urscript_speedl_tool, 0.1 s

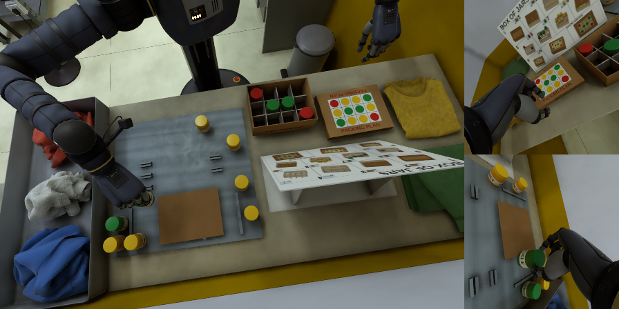R -292 579 48, -18 94 -30, 80 -3 -59, 24, tips 16 19 124, 15 71 125, 7 44 64, -10 41 57, -21 40 52. L 383 580 495, 0 100 0, -16 0 99, 13, tips 15 -27 124, 15 -66 125, 7 -44 74, -10 -40 66, -22 -39 59. Base. Camera 733, -5 96 28, 100 6 0

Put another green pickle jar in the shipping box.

speedl(in_tool([0.216, 0.065, -0.085, 0.00, 0.00, 0.00]), a=5) # right
rq_move(232) # right
set_thumb([0.000, 0.000, 0.000]) # right
set_index([0.000, 0.000, 0.000]) # right
set_middle([0.000, 0.000, 0.000]) # right
set_ring([0.000, 0.000, 0.000]) # right
set_little([0.000, 0.000, 0.000]) # right
speedl(in_tool([0.000, 0.000, 0.000, 0.00, 0.00, 0.00]), a=5) # left
rq_move(221) # left
set_thumb([0.000, 0.000, 0.000]) # left
set_index([0.000, 0.000, 0.000]) # left
set_middle([0.000, 0.000, 0.000]) # left
set_ring([0.000, 0.000, 0.000]) # left
set_little([0.000, 0.000, 0.000]) # left
set_base([0.000, 0.000, 0.00])
